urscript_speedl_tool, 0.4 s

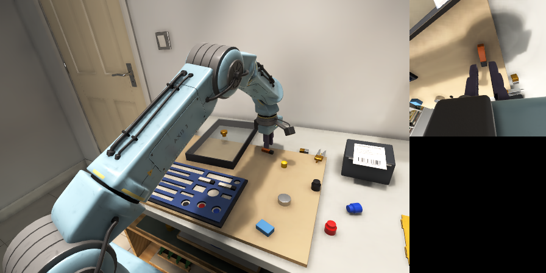R 172 445 709, 1 100 -1, 67 0 74, 19. Base. Camera 499, -6 48 88, 99 12 0

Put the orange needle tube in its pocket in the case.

speedl(in_tool([0.001, 0.004, 0.002, 0.01, 0.00, 0.00]), a=5)
rq_move(188)
set_base([0.000, 0.000, 0.000])
